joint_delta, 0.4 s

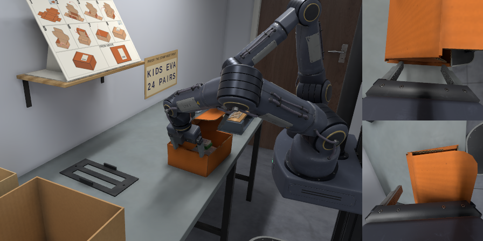R joints -65 41 -34 109 -22 34 154, 443 -7 180, 39 -9 -92, -90 20 -40, 110. L joints 35 52 48 96 -39 57 -75, 474 141 98, -8 -41 -91, -98 22 -1, 100. Torso joints 491. Base. Camera 183 1116 613, 29 -88 -37, -94 -33 3

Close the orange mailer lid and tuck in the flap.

R312691282570558280571499 L495507490503490492505501 T499 B500500500
